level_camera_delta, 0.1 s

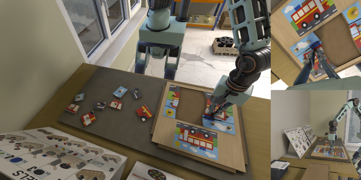R 312 524 271, 1 100 -1, -79 1 61, 11. Base. Camera 576, -6 78 62, 100 7 0

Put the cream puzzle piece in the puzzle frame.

R502503499500500500489
